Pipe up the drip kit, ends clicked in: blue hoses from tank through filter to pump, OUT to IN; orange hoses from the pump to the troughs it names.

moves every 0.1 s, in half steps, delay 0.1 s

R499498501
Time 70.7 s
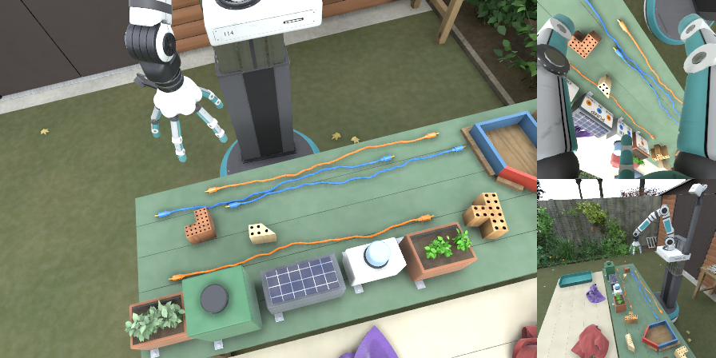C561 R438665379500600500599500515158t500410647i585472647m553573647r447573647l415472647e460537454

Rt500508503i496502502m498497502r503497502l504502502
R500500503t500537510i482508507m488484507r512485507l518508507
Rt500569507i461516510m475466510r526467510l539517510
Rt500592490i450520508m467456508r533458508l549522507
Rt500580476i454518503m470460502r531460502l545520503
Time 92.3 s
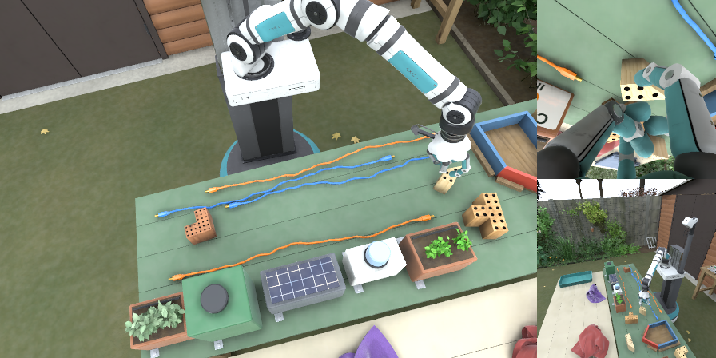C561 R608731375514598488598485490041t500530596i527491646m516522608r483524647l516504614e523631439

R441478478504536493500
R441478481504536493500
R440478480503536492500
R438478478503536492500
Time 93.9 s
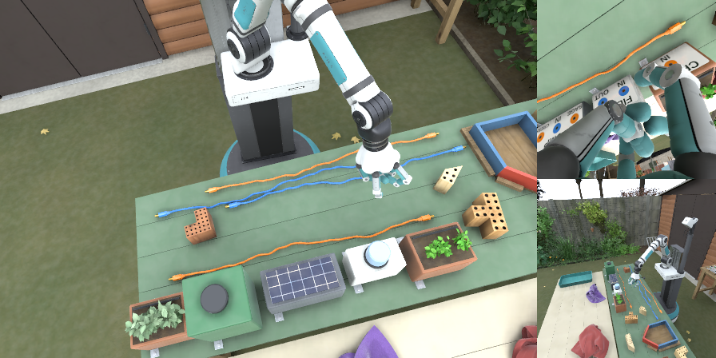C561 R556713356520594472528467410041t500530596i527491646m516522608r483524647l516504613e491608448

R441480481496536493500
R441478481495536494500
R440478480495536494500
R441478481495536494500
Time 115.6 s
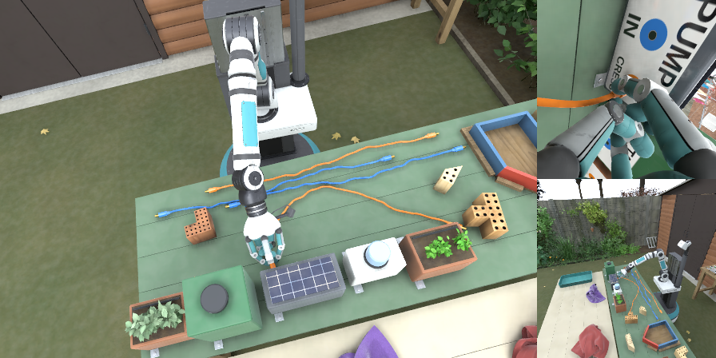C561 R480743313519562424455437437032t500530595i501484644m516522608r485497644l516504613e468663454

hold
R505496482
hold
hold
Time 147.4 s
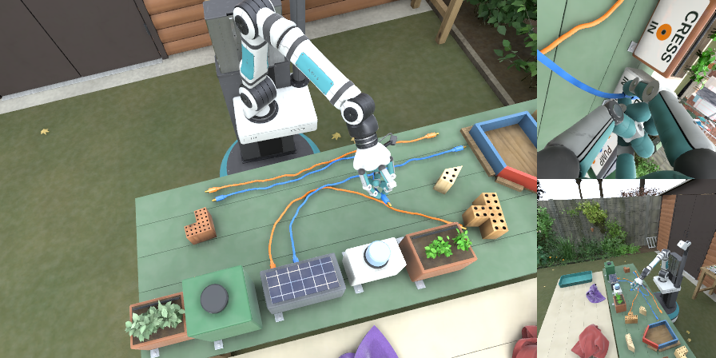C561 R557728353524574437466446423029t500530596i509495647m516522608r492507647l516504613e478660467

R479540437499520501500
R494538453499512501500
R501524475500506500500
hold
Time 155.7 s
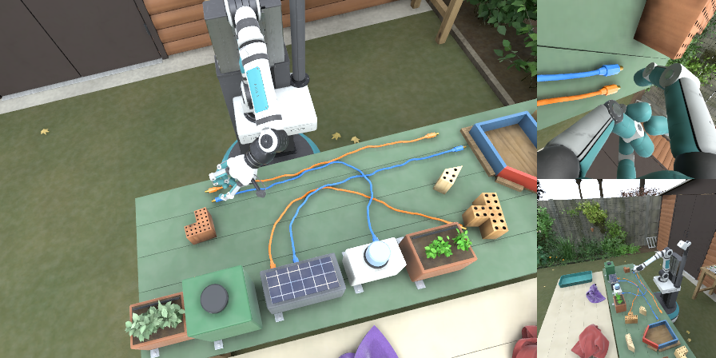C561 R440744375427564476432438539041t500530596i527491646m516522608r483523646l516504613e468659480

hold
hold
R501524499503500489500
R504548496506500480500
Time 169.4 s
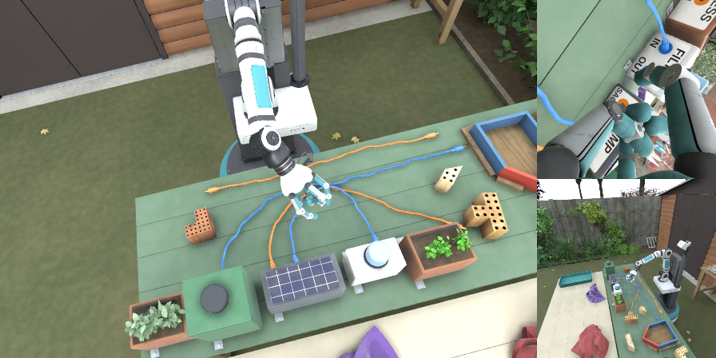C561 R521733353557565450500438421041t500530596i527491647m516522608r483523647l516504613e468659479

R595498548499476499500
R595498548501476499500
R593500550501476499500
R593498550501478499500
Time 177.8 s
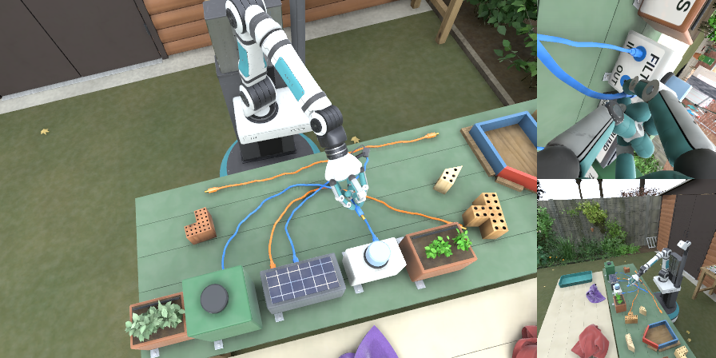C561 R538729346525566430462440430028t500530595i509494648m516522608r493505647l516504613e472659474

R481544444501522501500
R497540459499514501500
R502522479
R502504496
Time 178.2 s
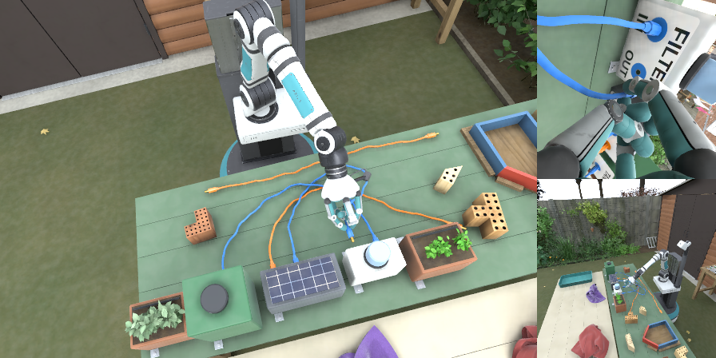C561 R536738336516567427455439434028t500530596i509494648m516522608r493505647l516504613e477661464

hold
R497498503
hold
hold
R500512494506496500500
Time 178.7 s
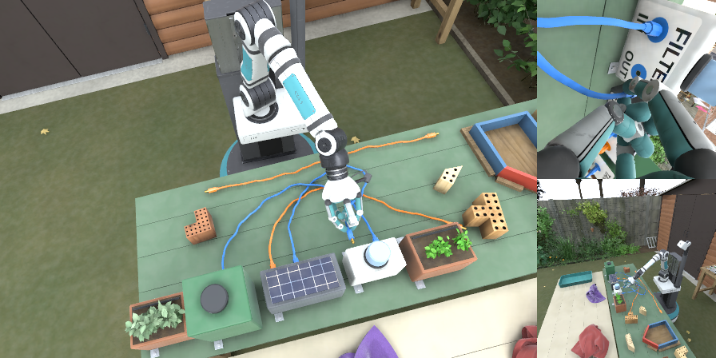C561 R536738336516567427455439435028t500530595i509494648m516522608r493505647l516504613e477661464

R499526487510492499500
R500528486507492499500
R500522489503496500500
R500514494
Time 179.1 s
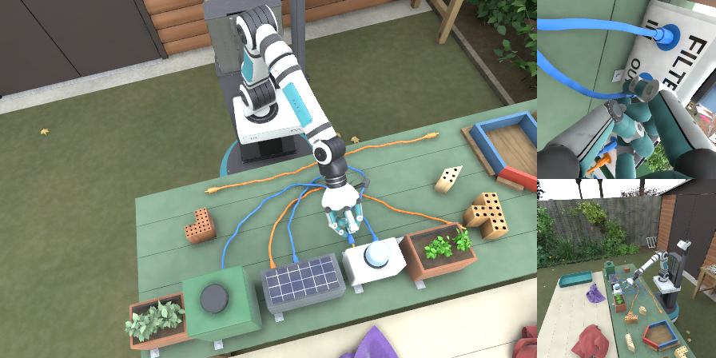C561 R536743333519570431458443430028t500530596i509494648m516522608r493505647l516504613e479662461

R500506494
R499500493
R500500492
R500498492
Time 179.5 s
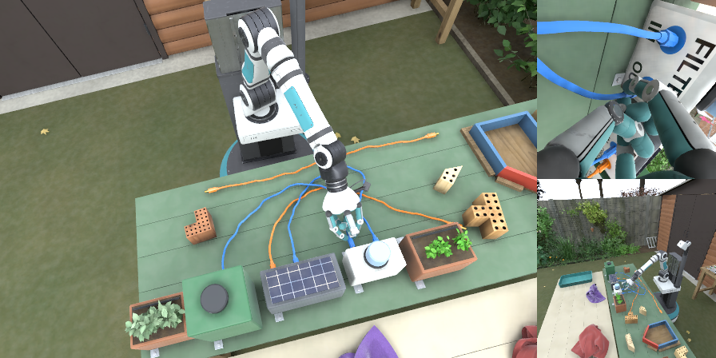C561 R537745332519570432458443430028t500530595i509494648m516522608r493505647l516504613e480662458

R500496489
R499492487496500498500
R502492487492500497500
R502494490492500497500
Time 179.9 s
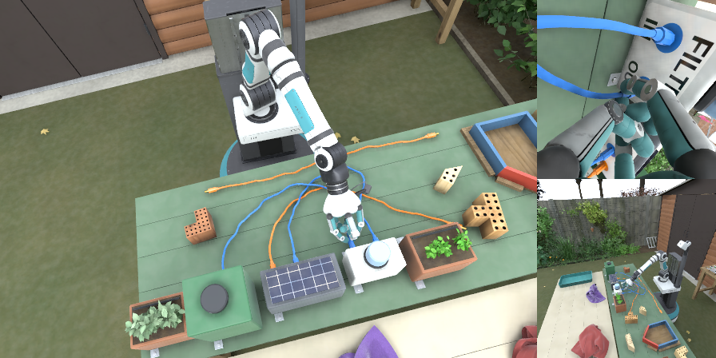C561 R537744329519569430458442430029t500530596i507491647m516522608r490502646l516504613e481663457

hold
hold
hold
R499496487493500498500
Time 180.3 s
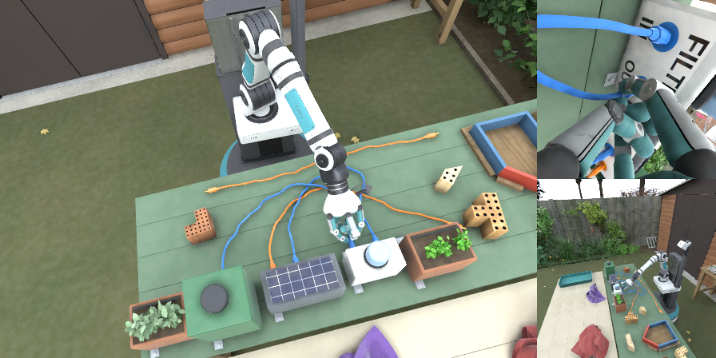C561 R537744329520567429457441432029t500530595i506490646m516522608r489501646l516504613e480663457

R502496479489500497500
R504496477489500497500
R504494477489500497500
R505494476
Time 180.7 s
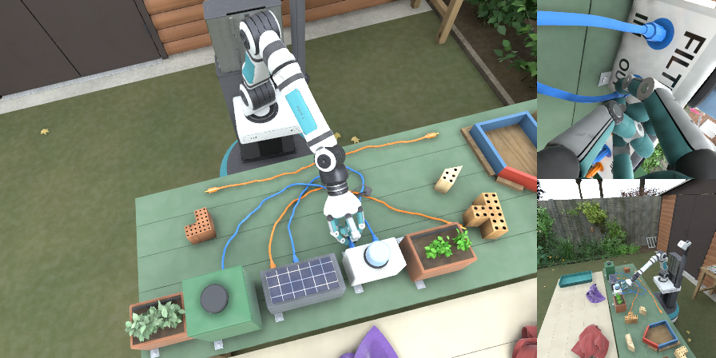C561 R537743327520563425456437436031t500530596i503486645m516522608r487499644l516504613e481663456

R505496476
R504498477
hold
hold
R502494482
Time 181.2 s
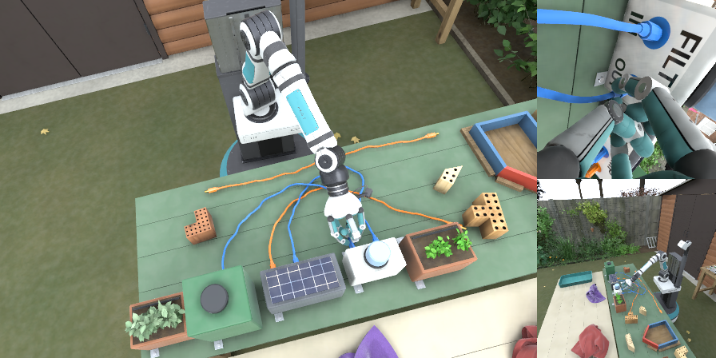C561 R538743326521562424456436436032t500530595i502484644m516522608r485496643l516504613e481663455

hold
hold
hold
R504496477
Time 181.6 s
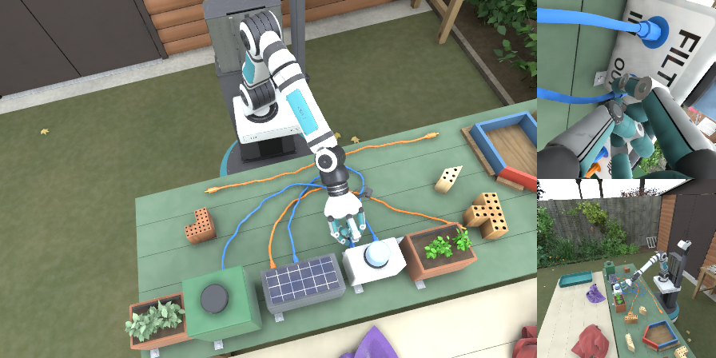C561 R538743326521562424456437436032t500530596i502484644m516522608r485496643l516504613e481663455

R504498475
hold
R504502477
R503500483
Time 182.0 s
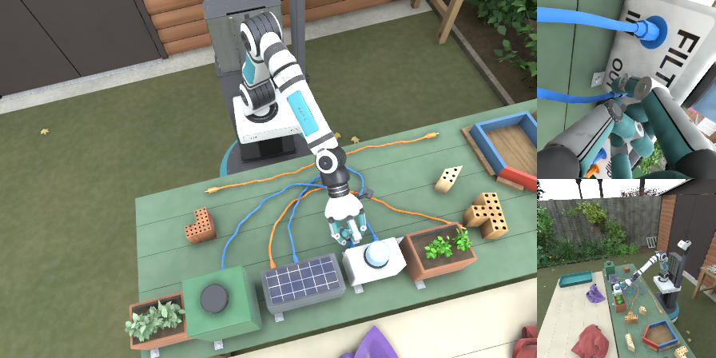C561 R538743325521562424456437436032t500530595i502483644m516522608r485496643l516504613e482664454

R503496483
R503494483
R501492483
R498494483
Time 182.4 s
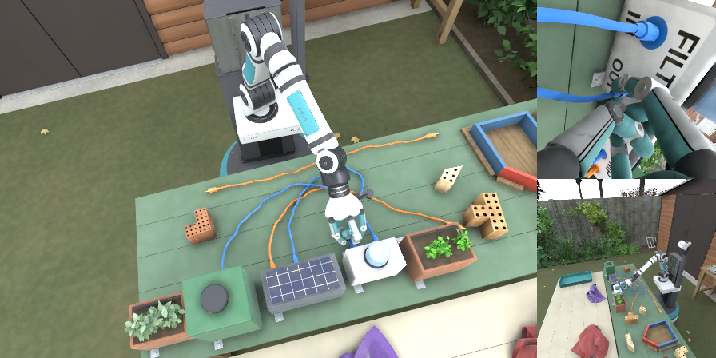C561 R538743325520562424456437436032t500530596i502483644m516522608r485495643l516504613e482664455

R498496483
hold
hold
R497500494499500499500
R497506506500500500500
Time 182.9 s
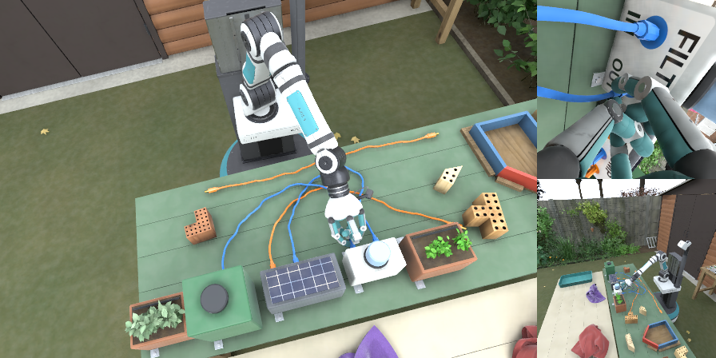C561 R538743325521562424456437436032t500530596i502483644m516522608r486496643l516504613e481663455

R497506511503500500500
R494506514503500500500
R494504514503500500500
R495502513504500502500i488508492r512491491
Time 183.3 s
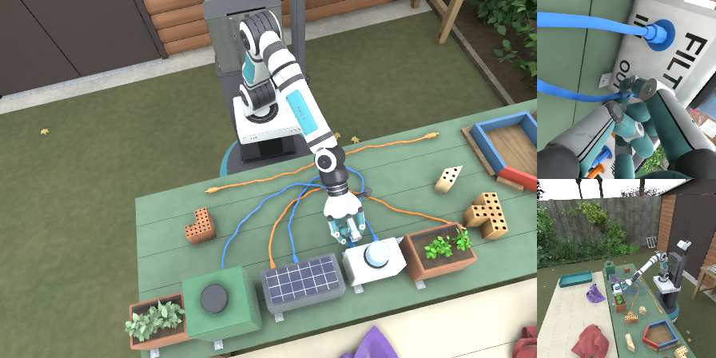C561 R537745328521563425456438435028t500530596i509493647m516522608r492505646l516504613e481663457

R495498510i486505491r510488490
Ri484504491
hold
hold
Ri509497501r495508501
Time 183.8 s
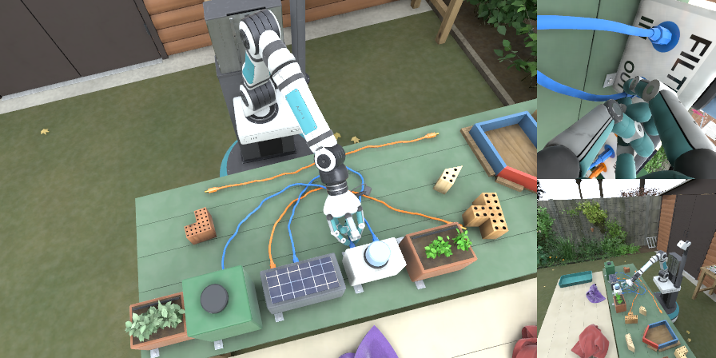C561 R537745328520565426456439434028t500530595i510494648m516522608r493505647l516504613e480663457

hold
Ri509497501r496509501
Ri509498500r495508500
Ri510499500r495508500
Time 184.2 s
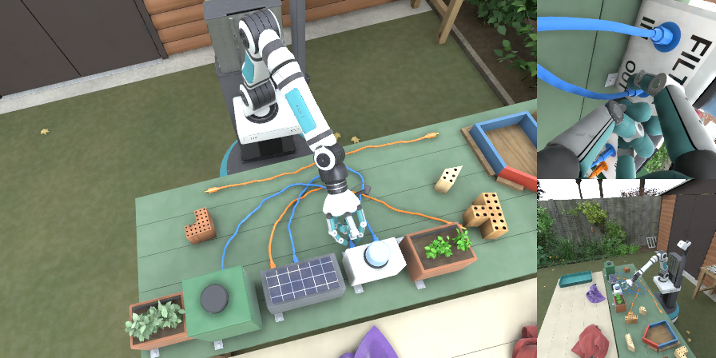C561 R537745329520565427456439434033t500530596i519491649m516522608r489513647l516504613e480663457

Ri510499499r495508500
R499498501i506500499r496508500
hold
hold
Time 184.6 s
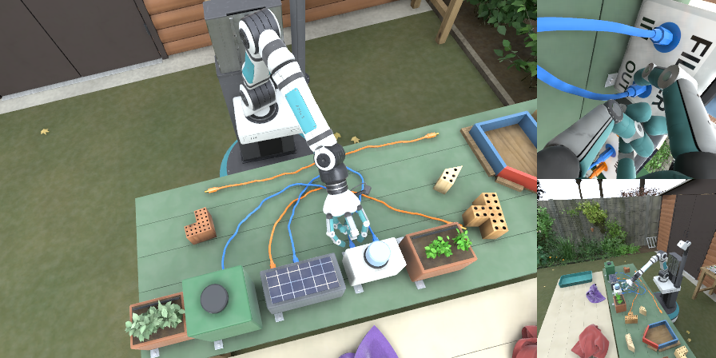C561 R537745329520565427456439434040t500530596i527491647m516522608r484522646l516504613e480663457

R500470514i500500499
R508444529500496500500
R534442536500486500500
R565458535503474500500
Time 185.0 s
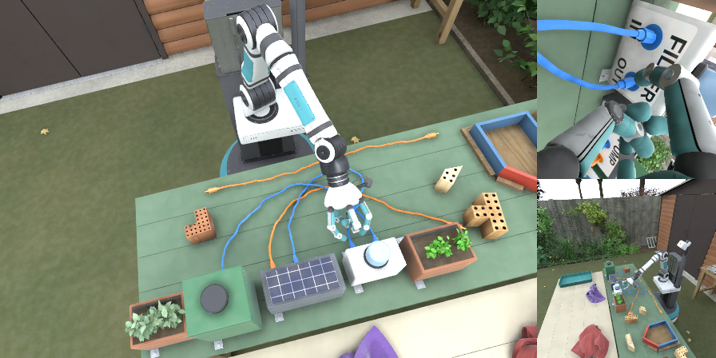C561 R541736334524565427460439432041t500530595i527491647m516522608r483523646l516504613e478661462

R587476528504470502500
R594492521504468502500
R597500519504468502500
R597500519504468502500
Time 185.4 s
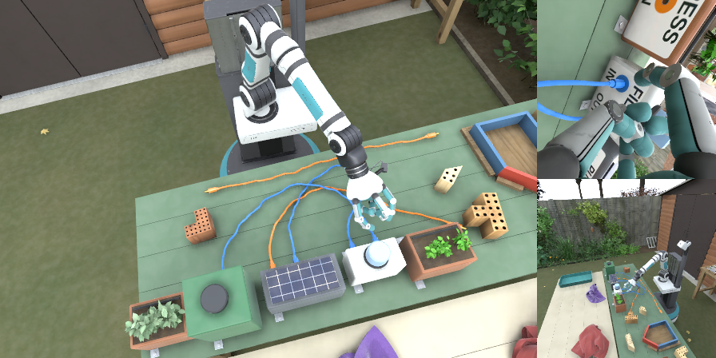C561 R559734339537567436475440424041t500530596i527491647m516522608r483523646l516504613e481662461

R597498521504468502500
R596498520501468501500
R597500519501468501500
R597502519503468503500
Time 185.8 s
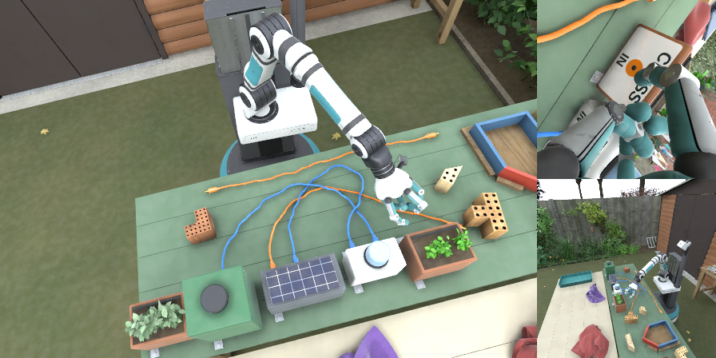C561 R585734343551570449498442419041t500530595i527491647m516522608r483523646l516504613e490666452

R591512518503468503500
R583526518503470500500
R555542512503476500500
R527548505500482500500
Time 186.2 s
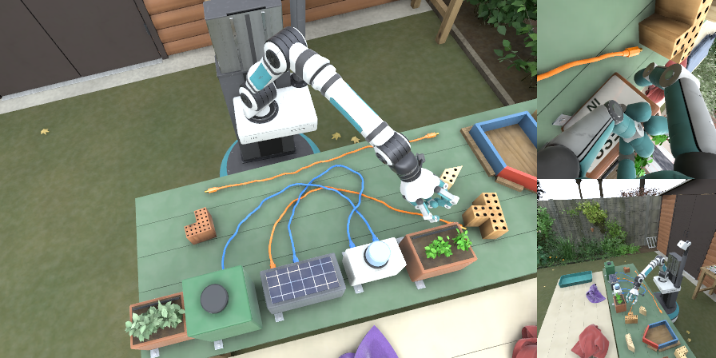C561 R603741347559572463517444419041t500530596i527491647m516522608r483523646l516504613e499672445

R507530502
hold
R497496503500500500500
hold
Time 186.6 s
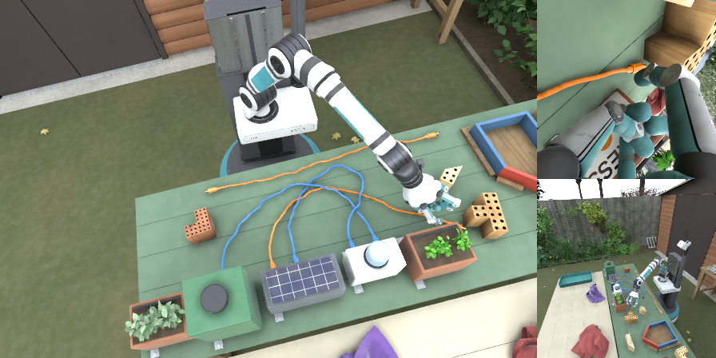C561 R604745347560572465520444420041t500530595i527491647m516522608r483523646l516504613e501674443

hold
R497526503
R497550503
R499548501
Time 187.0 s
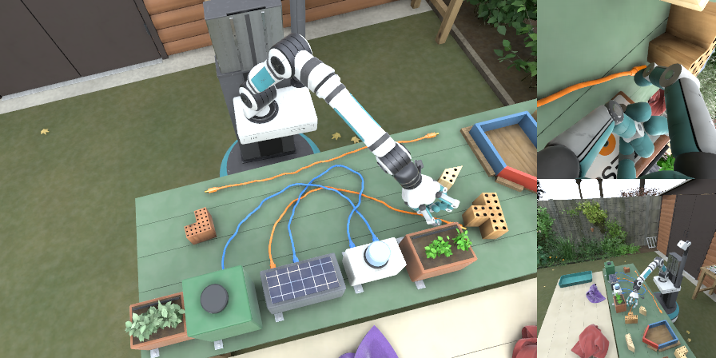C561 R604750347560572465520444420041t500530596i527491647m516522608r483523646l516504613e502675442

R497532500
R497520503
R497510503
R499502501
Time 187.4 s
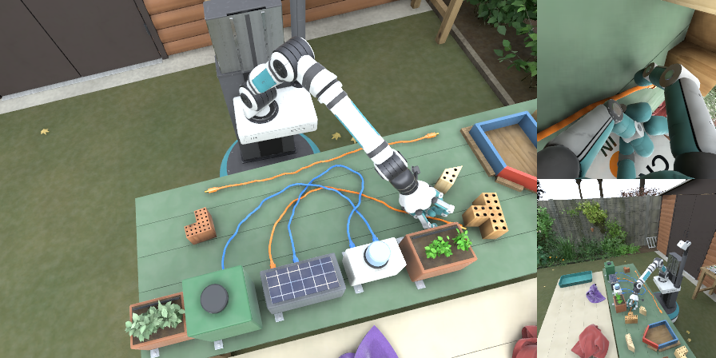C561 R604756347560572465520444420041t500530596i527491647m516522608r483523646l516504613e502676441

hold
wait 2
R497498503i491503501r506492501
hold
Ri491503501
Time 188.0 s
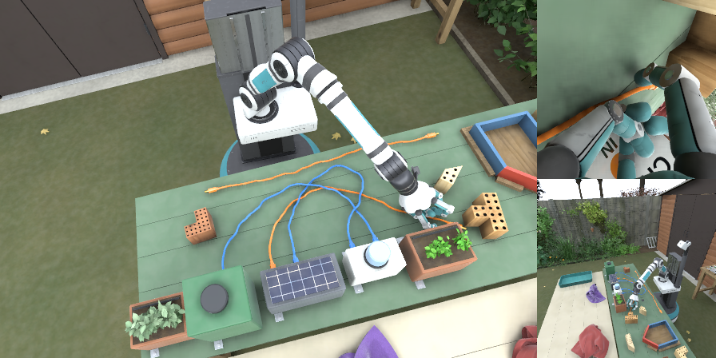C561 R604756347560572465520444420040t500530596i526492647m516522608r484522647l516504613e503676441

Ri491503500r506492500
Ri491503499r506492499
Ri491502499r506492499
Ri490501499r505491498
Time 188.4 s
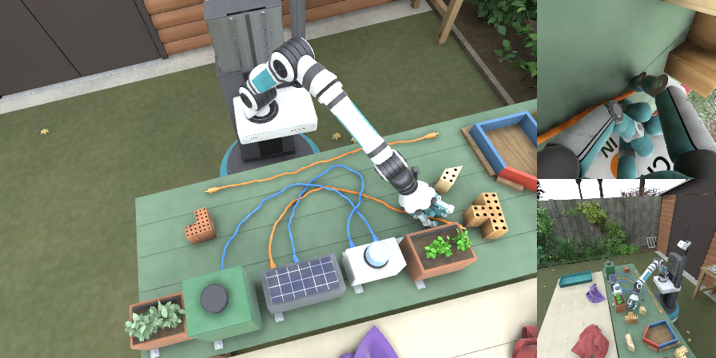C561 R604756347560572465520444420033t500530595i516496648m516522608r491513648l516504613e502676441

Ri489501498r505489497
Ri490500497r504490496
Ri492499497r502492497
Ri494498498r501495498
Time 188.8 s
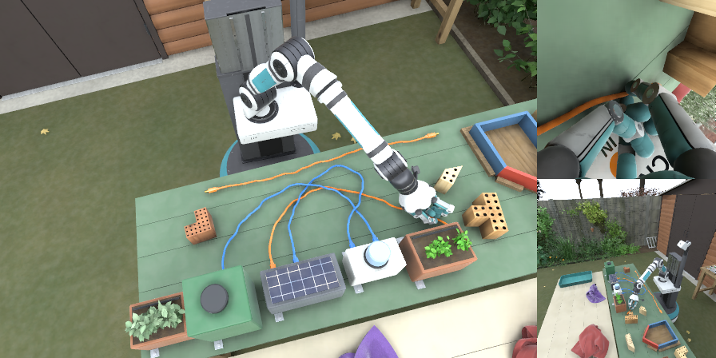C561 R604756347560572465520444420028t500530596i510497649m516522608r495507648l516504613e502676441

hold
R494504503
R481502509
R465502519
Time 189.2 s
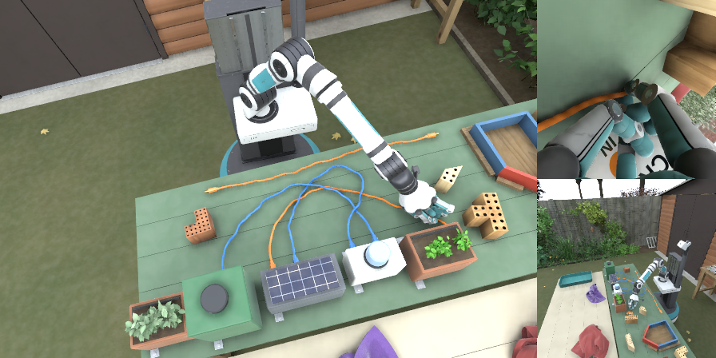C561 R604756347560572465520444420027t500530596i510497649m516522608r495506648l516504613e502675441

R454502527
R450500528
R454500524
R461500520
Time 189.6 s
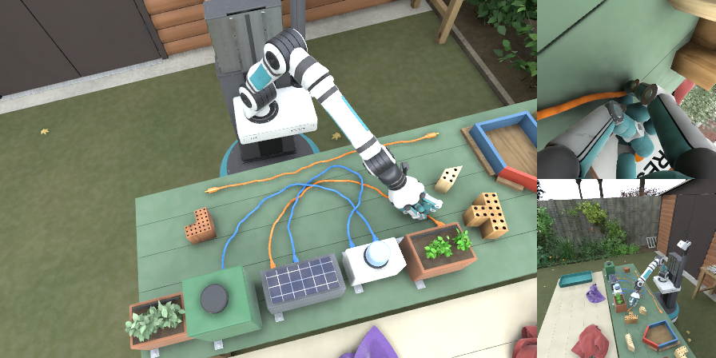C561 R594755352560571465520444420027t500530596i509496649m516522608r494506648l516504613e495670447

R477500513r503495498
Rr503494497
Rr503493497
Rr503494497
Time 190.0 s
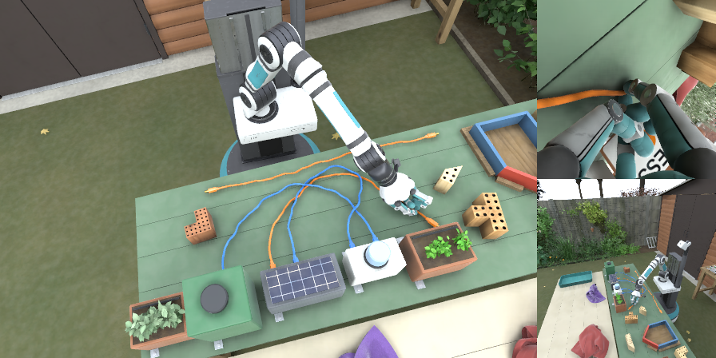C561 R591755354560572465520444420027t500530596i509496649m516522608r495505648l516504613e494669449

Ri509497501r495507501
hold
Ri509498501r495508501
R499500501i509497500r494508501
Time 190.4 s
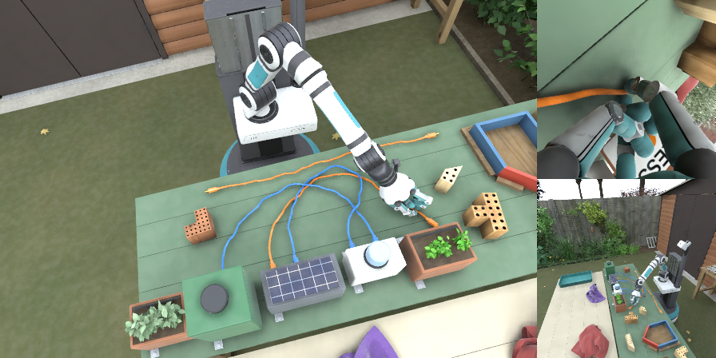C561 R591755354560572465520444420029t500530595i513495649m516522608r493507648l516504613e494669449

Ri509497500r494507500
Ri509496500r493507500
Ri506497501r492506500
Ri501499501r494507501
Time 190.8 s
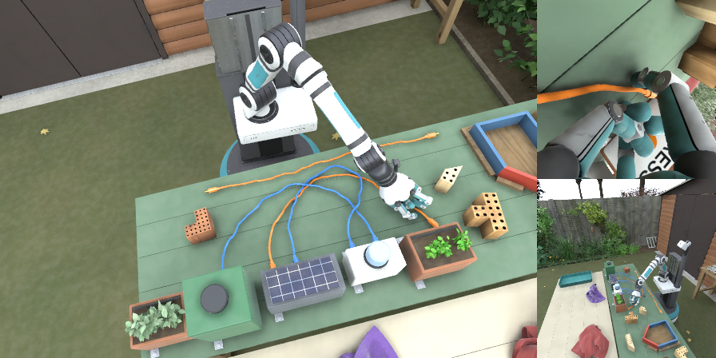C561 R591756354560572465520444420035t500530596i523492649m516522608r487516648l516504613e494669448

Ri500501500r498505500
Rr500503500
Ri501501498r501501499
Ri502500498r501501499
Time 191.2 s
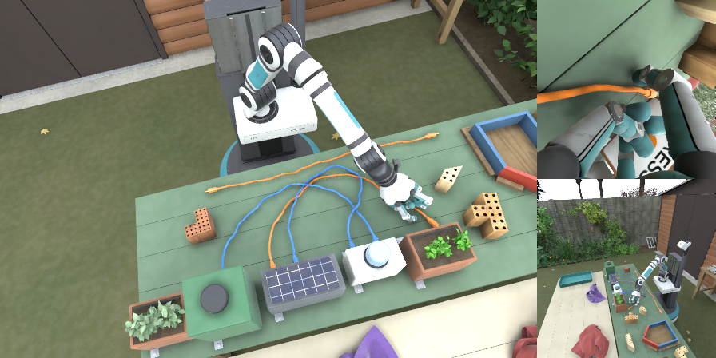C561 R591756354560572465520444420040t500530595i525491649m516522608r483522648l516504613e494669448

Ri502500498
R497494503500502500500r500501499
R497478503497512497500i501500499
R500462503496526496500i501500499
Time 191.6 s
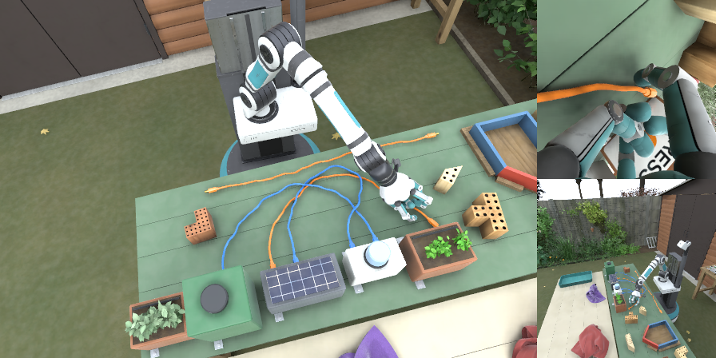C561 R590755354559572464519444419040t500530596i526491647m516522608r484522647l516504613e494669449

R503460500495528494500
R507466496495524494500
R510472493496524496500
R513476491496524496500
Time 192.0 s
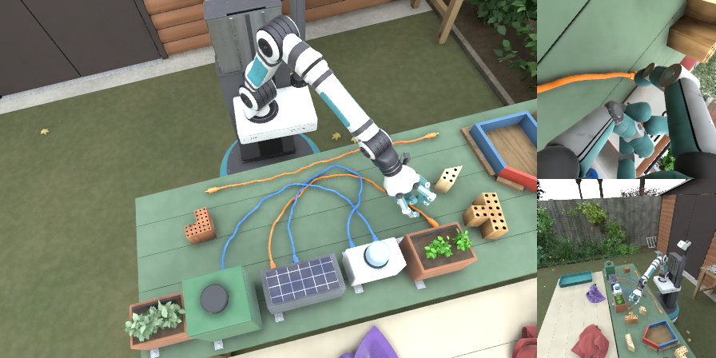C561 R592747353554568450501440420041t500530595i527491647m516522608r483523647l516504613e493667453

R517486486496522496500
R523492484496522496500
R517494486496518496500
hold
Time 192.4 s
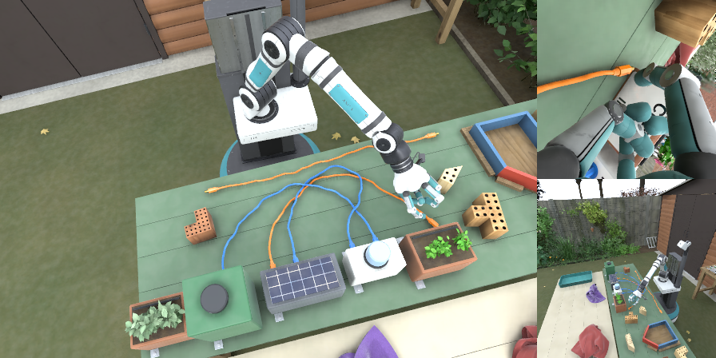C561 R596745350546565440486438422041t500530596i527491647m516522608r483523647l516504613e497668453

R497496500
hold
hold
R504528493500496500500
R512554486500494500500
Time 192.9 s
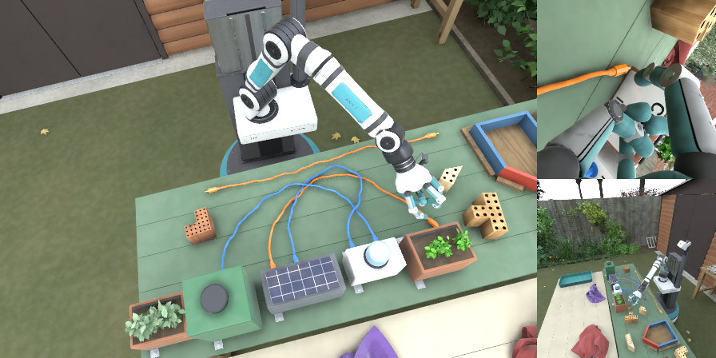C561 R597745349546564439484438423041t500530595i527491647m516522608r483523647l516504613e499669452

R510552488
R503532497500498500500
R499518501
R497510500
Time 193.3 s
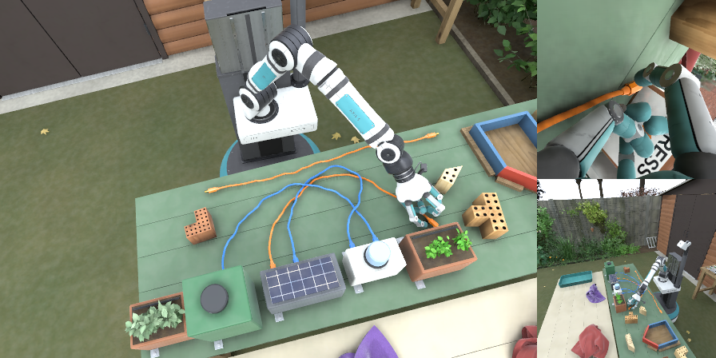C561 R599755347547565440486438423041t500530596i527491647m516522608r483523647l516504613e502672448

hold
R497498503
hold
hold
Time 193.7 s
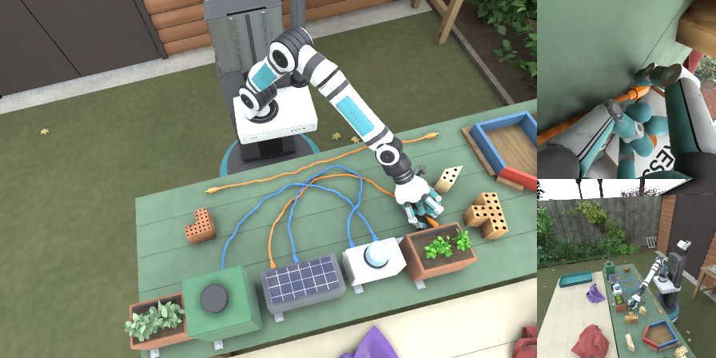C561 R599757347547565440487438423041t500530596i527491647m516522608r483523647l516504613e502672448

Ri491503501r506492501
R499498501
Ri491503501
Ri491503500r505492500
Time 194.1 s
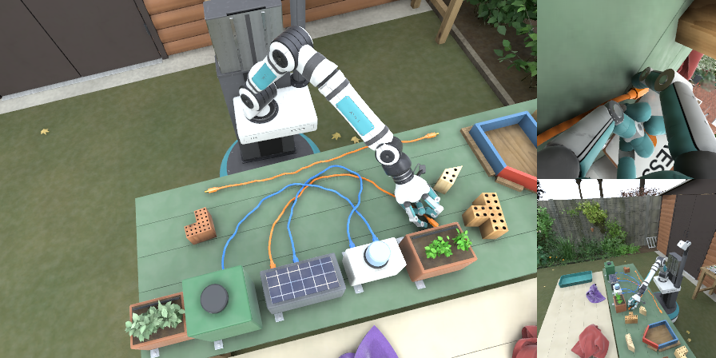C561 R599757347548564440487438423037t500530596i521494648m516522608r488518648l516504613e502672448

Ri491502500r505491499
Ri490501499r504491499
Ri488500497r504489497
Ri489500497r503490497
